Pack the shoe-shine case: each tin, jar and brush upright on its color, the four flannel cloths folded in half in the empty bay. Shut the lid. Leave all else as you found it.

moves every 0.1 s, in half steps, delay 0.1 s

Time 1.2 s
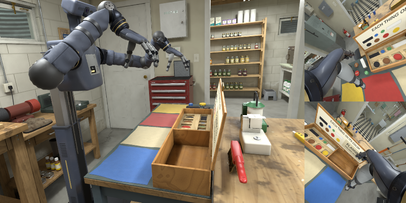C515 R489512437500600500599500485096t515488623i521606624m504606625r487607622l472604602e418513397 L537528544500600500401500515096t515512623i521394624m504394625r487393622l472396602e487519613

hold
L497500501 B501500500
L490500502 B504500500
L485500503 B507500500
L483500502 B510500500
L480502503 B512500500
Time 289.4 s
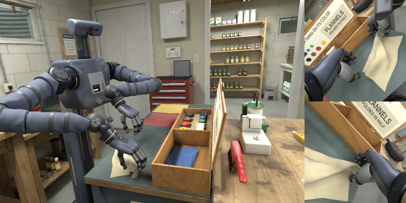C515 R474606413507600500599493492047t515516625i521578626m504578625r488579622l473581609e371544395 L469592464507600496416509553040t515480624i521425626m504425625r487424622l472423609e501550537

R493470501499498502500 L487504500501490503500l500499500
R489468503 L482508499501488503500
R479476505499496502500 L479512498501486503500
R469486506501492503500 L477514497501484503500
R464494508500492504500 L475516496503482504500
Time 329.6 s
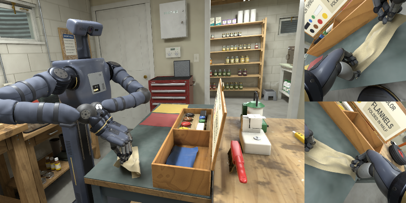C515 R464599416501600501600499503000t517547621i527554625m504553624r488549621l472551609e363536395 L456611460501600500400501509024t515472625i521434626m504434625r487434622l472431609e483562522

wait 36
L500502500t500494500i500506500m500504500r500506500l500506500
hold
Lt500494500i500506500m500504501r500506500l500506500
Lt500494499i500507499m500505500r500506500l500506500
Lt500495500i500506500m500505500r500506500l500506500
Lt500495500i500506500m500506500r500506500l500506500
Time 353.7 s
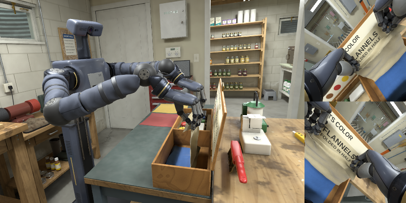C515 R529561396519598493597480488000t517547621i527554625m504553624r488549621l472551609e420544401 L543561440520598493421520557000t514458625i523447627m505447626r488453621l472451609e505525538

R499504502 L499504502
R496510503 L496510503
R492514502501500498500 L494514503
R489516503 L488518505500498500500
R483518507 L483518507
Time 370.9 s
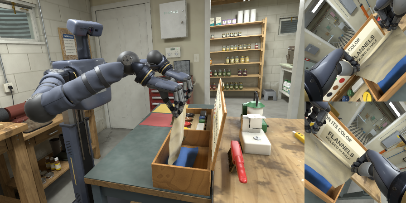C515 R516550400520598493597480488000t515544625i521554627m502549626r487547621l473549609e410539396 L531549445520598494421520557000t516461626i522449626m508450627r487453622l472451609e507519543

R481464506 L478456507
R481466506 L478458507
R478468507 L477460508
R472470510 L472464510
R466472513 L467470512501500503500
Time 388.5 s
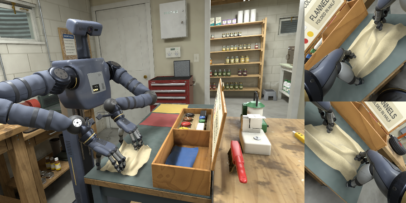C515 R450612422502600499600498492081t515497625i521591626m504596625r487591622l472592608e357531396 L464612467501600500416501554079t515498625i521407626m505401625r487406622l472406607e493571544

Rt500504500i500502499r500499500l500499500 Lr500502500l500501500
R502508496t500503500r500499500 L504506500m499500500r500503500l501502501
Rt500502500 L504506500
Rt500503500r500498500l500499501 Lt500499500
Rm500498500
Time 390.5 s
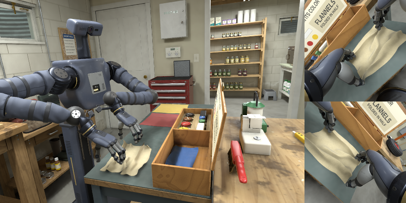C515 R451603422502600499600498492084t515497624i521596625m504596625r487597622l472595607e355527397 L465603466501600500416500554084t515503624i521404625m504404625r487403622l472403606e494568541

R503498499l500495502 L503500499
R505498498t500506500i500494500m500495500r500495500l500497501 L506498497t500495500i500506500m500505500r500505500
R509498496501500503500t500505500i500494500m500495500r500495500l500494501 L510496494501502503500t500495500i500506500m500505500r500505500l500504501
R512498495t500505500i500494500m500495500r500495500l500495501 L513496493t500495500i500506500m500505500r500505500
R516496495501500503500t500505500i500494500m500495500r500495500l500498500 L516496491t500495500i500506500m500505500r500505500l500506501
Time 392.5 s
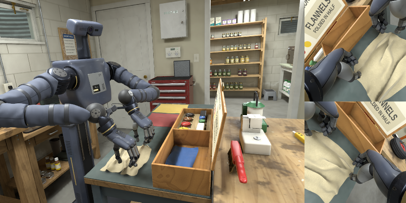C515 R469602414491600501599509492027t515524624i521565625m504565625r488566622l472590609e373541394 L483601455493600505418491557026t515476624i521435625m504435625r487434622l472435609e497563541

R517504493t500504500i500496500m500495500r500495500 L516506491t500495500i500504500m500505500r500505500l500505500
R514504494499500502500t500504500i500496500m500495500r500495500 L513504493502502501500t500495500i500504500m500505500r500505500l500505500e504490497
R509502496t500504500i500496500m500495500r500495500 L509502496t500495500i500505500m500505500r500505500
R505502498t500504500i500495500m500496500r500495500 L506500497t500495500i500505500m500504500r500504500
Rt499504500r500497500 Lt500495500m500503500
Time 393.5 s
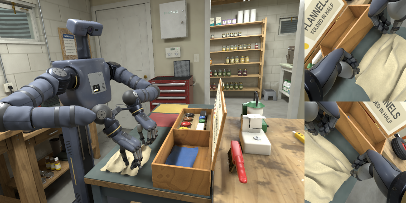C515 R473603413489599501599511492007t515535624i521556625m504557625r488557622l472590609e376543394 L486602453492599506419490558005t515464624i521444625m504444625r487443622l472441609e498561540

Rt500503499 Lt501491497l500499500
R497500501t500495499i500505500m499505500r500505500l500499500 L499500502t500502500i500495500m500494500r500494500l500493501
R495502502t500485500i500516500m499513500r500514501l500492501 L496500503500498500500t500517502i500483502m500484501r500491500l498486501
R493504501t500481501i500519500m500518500r499518501l500492501 L494502506501498503500t499524502i500479501m500485500r500487500l500486500
R492504502t500485501i500516500r500513500 L492504507501498503500t500520501i500484500m500486500l501490500
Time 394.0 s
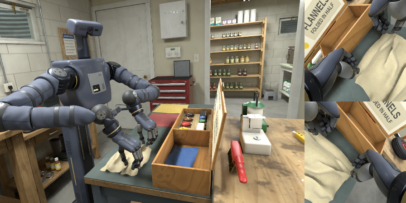C515 R472603413489599501599511492028t515525624i521568625m504568625r488569623l472583610e376543394 L485603453491599506419489557025t515472624i521432626m504432625r487434622l471429610e497562541

R489504503i500508500m500509500r500508499 L491504509t500511500m500491500r500489500l502492499
R486504504499500502500l500498499 L491504509500498500500t500504500i500497500
R486504504 L491506509502498501500
R489504503l500498499 L491506509502498501500
R490504502 L492504507
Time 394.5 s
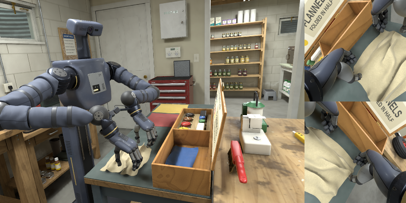C515 R469604414489599501599511492044t515517624i521576625m504577625r488577622l472580609e374542394 L483604455490599507418488555044t515483624i521424625m504424625r487423622l473421609e497563541

R492502502 L493504505500498500500
R494502503 L494502506
R496502503499500502500 L495500504
hold
hold
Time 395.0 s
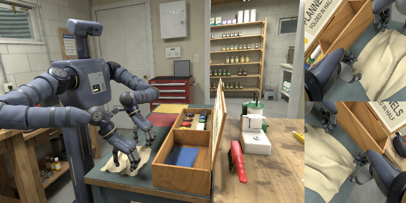C515 R467605414488599501599512492044t515517624i521576625m504577625r488577622l472579609e372542394 L481605457490599507417488555044t515483624i521424625m504424625r487423622l473421609e497564542

R498510499 L500510500
R497520501 L497522501
R497524501500498500500 L497526501
R499520502 L499524502
R499514502 L499514502
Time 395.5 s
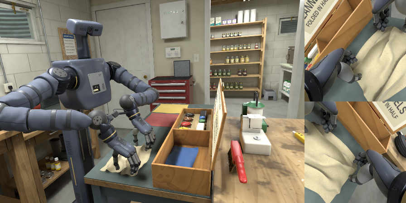C515 R467610414488599500599512493044t515517624i521576625m504577625r488577622l472579609e373543394 L481610457490599507417488555044t515483624i521424625m504424625r487423622l473421609e496567542

hold
hold
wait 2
R500502500 L500502500
R500506500 L500504500
R497506501 L499506502
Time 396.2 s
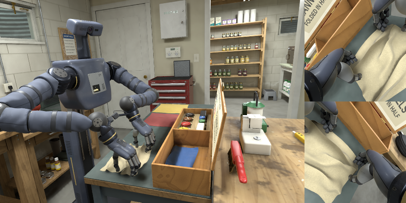C515 R467610414488599500599512493044t515517624i521576625m504576625r488577622l472579609e373544394 L481610457490599507417488555044t515483624i521424625m504424625r487423622l473421609e495567543

R497508501502500501500
L499506502501500503500
hold
hold
Rm501500501 L502504501
R500506500 L503504499m500501500
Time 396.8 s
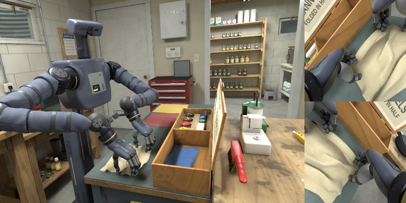C515 R467611414489599501599511493044t515517624i521576625m504576625r488577622l472579609e372543394 L481610457490599506417488555045t515483624i521423625m504423625r487423622l473421609e496567543

R503506499i501501501 L505504498
R505508498 L510504498
R509508496i500503501 L514504496m500499501
R514508496i500504500m500503500 L518504496i499498500
R514508494i500506500 L521506495
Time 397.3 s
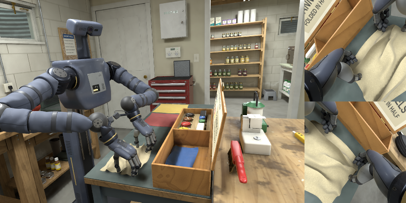C515 R468611414489599501599511493041t515517624i521572625m505573625r488577622l472579609e374545394 L482611456489599506417487555042t515483624i521426625m504425625r487423622l473421609e496567543

R515506492i500508500m500505501 L522506493i499497500
R517506493i500509501 L522506493i500496501m500496501
R517508493i500509501m500505502 L522506493i500495501m500495501
R517508493 L523506494i500494501m500494501
R517508493i500509501m499506502 L523506494i500493501m500494501
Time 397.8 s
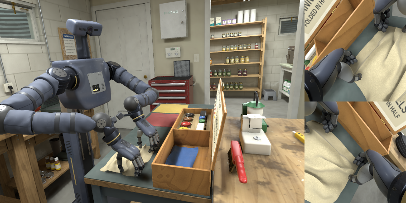C515 R471611413488599501599512493042t515517624i521573625m505574625r488577622l472579609e376546394 L486611455489599506417487555041t515483624i520428625m504427625r487423622l473421609e496566543

R520508493i500510501m499507502 L523506494i500492501m500494501
R520508493 L523508494i501492501
R517508493i500510501m499508502 L523508494i501491500m499495501
R514510494 L521508495m499495501
R513508493i500509501m500508501 L518508496i500491500m499495501
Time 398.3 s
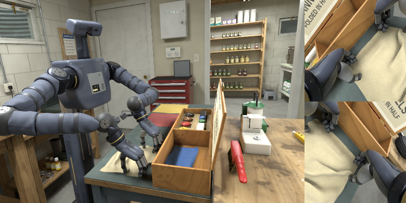C515 R475611412489599501599511493043t515517624i521576625m504575625r488577622l472579609e380547394 L490611454489599506417488555043t515483625i521426625m504424625r487423622l473421609e497566543

R510508494 L515508497
R509508496m500507501 L513508498i500493501
hold
Li500494501
L507508499
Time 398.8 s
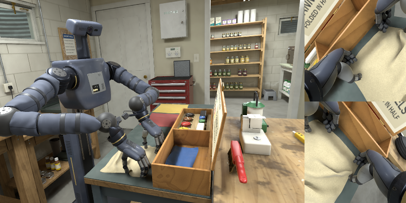C515 R476610411489599501599511493046t515517624i521577626m504578625r488577622l472579609e381548394 L492610453489599506417488555045t515483624i521423625m504423625r487423622l473421609e497565543

Ri501507500m500504501 Lm500496502
hold
Rm500503501
Lm500496501
Ri500506500m500503501
R504506497m500503501 L504506500
R503500499i500505500 L502502501502498501500i500495500
R500494500501502503500m500502501 L501498503503498499500
R500486500i500504500r500499500l500499500 L500494504i500497500
R500482500t500505499i500497499m500498499r500496500l500496500 L500494509i500501500
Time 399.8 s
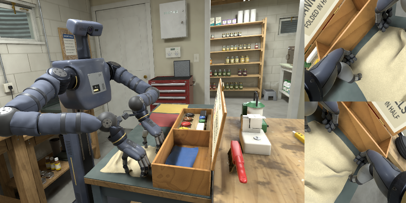C515 R476610411488599501599512493049t515517624i521583626m504579626r488577622l472579609e381548394 L492610454490599507417488554048t515483624i521419626m504421626r487423622l473421609e497565543

R499484502t501511498i500492499m500495498 L501496514i500504500m500502499
R499486502t500499500i500499500m500497499r500501500l500501500 L505500516i500505500m500504499
R500488500498500499500i500497501 L507502517
R500490500 L505500516
R499490502501500498500i500497500 L505500516
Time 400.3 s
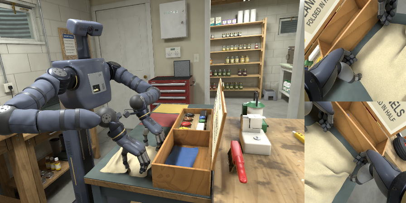C515 R476605411488599501599512492044t515518624i521578626m504576625r487577622l472579609e380546394 L493609458490599507417488554045t515483624i521423626m504423626r487423622l473421609e498565546

R497488501 L504500518
R497488501499500497500 L504500518
R494486503499500497500 L507502517
R492486507499500497500 L508502515
R492488507500500496500 L506500514
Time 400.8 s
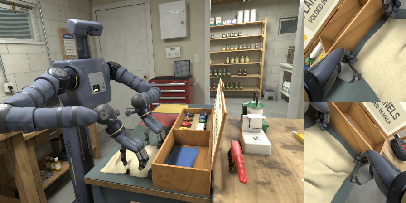C515 R475602412490600500599510492044t515517624i521576625m504576625r487577622l472579609e378544394 L495610462490599507417487554044t515483624i521423626m504423626r487423622l473421609e500566551

R491490504 L505500512
R494492503 L502500508
R496496503 L502500505
L503500504
R499500502 L501500503
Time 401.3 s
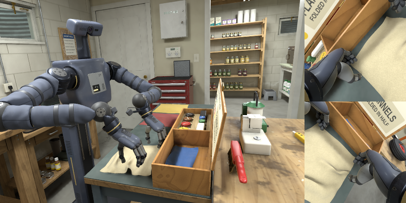C515 R474600413492600501599508492044t515517624i521576625m504576625r487577622l472579609e376543393 L496610465490599507417487554044t515483624i521423626m504424626r487423622l473421609e501566553

hold
hold
R499500502499500497500t500497500i500502500m500503500r500503500l500503500 L500496500t500502500i500498500m500498500r500498500l500497500
R496500503i500503500 L499490502t500503500i500497500m500497500r500497500
R494498503500500496500 L497480501499500497500
R490498506499500493500 L495476502496500495500e507486499
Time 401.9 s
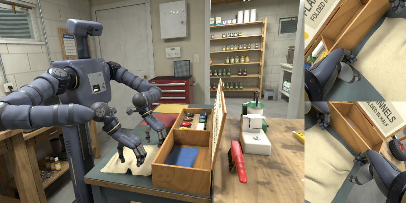C515 R473600413493600500599507492048t515515624i521578625m504578625r487579622l472581609e375543394 L496609465490599507417487554047t515484624i521422626m504422626r487422622l473419609e501566553

R484500512499500493500 L482474499494500494500
R478504515500500491500 L473478499495500493500
R477506513500500491500 L465486497496500491500
R481504510499500493500 L461494497494500490500
R486504509498500495500 L459496496494500490500
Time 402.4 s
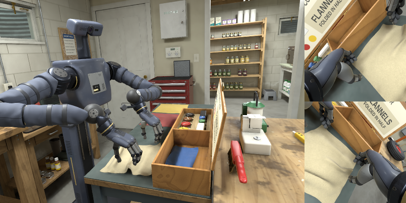C515 R469601416501600500600499492050t515514624i521579625m504579625r487580622l472582609e369540394 L491603464496600503416495554050t515485624i521421626m504421626r487420622l473418609e501564552

R490502506 L462496495495498493500
R492502507501500498500 L462498495495498493500
R492502507500500496500 L462498495496500491500
R491502504 L465498497496500491500
R492502502 L470498497495500493500
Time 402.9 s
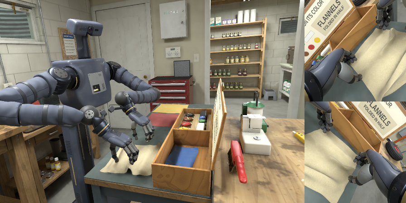C515 R466601418505600499600495492050t515514624i521579625m504579625r487580622l472582609e364537395 L479602463506600497416506554050t515485624i521421626m504421626r487420622l473418609e497567546

R495502504 L480498499
R498502504501500498500 L488498498498500499500
L494500499
hold
hold
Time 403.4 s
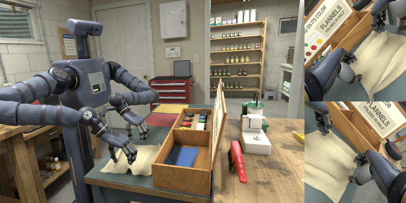C515 R465602419506600500600494492050t515514624i521579625m504579625r487580622l472582609e364537395 L475601462508600495416510553050t515485624i521421626m504421626r487420622l473418609e496568544

R502500501i500499500 L499502502t500504500i500497500m500497500r500496500l500496500
R504502500499500502500 L499504502502500501500t500510500i500491500m500491500r500490500l500491500
R506506501 L499508502503498504500m500491500r500491500
R508508502 L496510503503498504500e501498498
R510512503501500503500t500501500 L496514503504500505500l500499500
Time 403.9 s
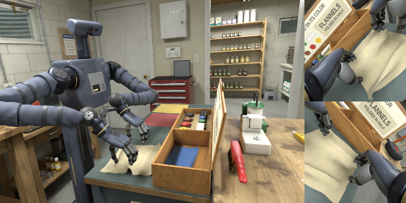C515 R466603419505600499600495492050t515514624i521579625m504579625r487580622l472582609e365538395 L475603463507600496415508553067t515494625i521412626m504412626r487411622l472410609e495569544

R510514503 L498516504503500506500
R508514502499500502500 L498518504
R504516502499500502500 L498518504501500503500
R502518501 L499518502
R500518500 L500516500502500501500
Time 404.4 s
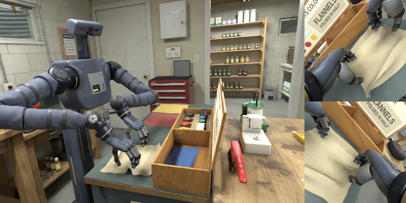C515 R468607419503600499600497492049t515515624i521578625m504579625r487580622l472582609e368542395 L474608463503600498415503553069t515495624i521412626m504411626r487411622l472409609e495570546

R500516500 L500514500
R500514500 L500512500
R500510500 L500508500
R500506500 L500504500
R500502500501500503500
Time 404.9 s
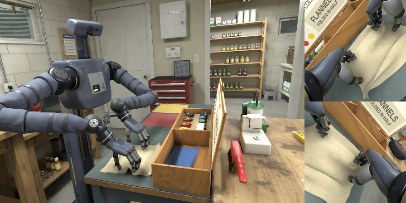C515 R468611419503600499600497492049t515515624i521578625m504579625r487580622l472582609e369543395 L474611463503600499415503553069t515495624i521412626m504411626r487411622l472409609e494571546

hold
R500500500500500500500
hold
hold
hold
R500502500 L500502500
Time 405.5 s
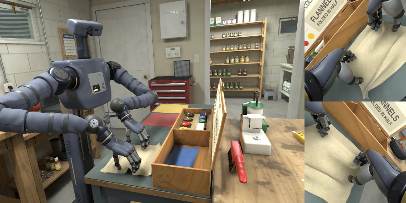C515 R468611419502600500600498492049t515515624i521578625m504579625r487580622l472582609e369543395 L474611463503600499415503553069t515495624i521412626m504411626r487411622l472409609e494571546

R500504500 L500504500
R502506501
R500508500 L500504500
R500508500
hold
Rt501500500
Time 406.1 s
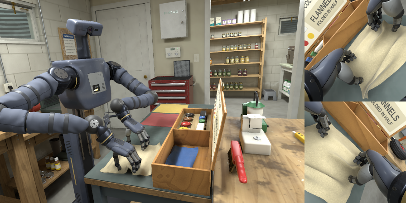C515 R468611419502600500600498492049t514515624i521578625m504579625r487580622l472582609e369544395 L474611463502600499415503553069t515495624i521412626m504411626r487411622l472409609e494572546

Lt501500500
hold
L500504500500500500500
Rt501504501i500496500m500496500r500496500l500495500 Lt501496500i500503500m500504500r500504500l500504500
R503506499t501505500i500495500m500495500r500495500l500494500 L503504499t500488500i500511500m500512500r500512500l500512500
R505508498i500495500r500495500l500494500 L505504498m500512500r500512500l500512500
R506508497i500495500m500495500r500495500l501495500 L510504498t500493501i500511500m500512500r500512500l500512500
R509508496t501506500i500497500m500499500r500494500l501495500 L513504498t501499500i500501500m500501500r500506500l500504500
